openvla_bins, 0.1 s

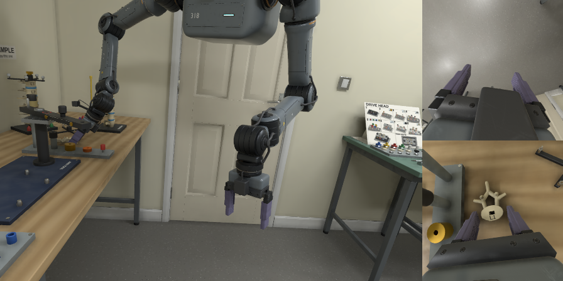R -592 -3 1078, -65 75 12, -19 -31 93, 62. L 94 201 658, -2 97 23, -80 -16 58, 94. Base. Camera 1213, 11 -95 -29

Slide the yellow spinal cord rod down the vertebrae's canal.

128 128 128 128 128 128 59 128 128 128 128 128 128 255 128 128 128
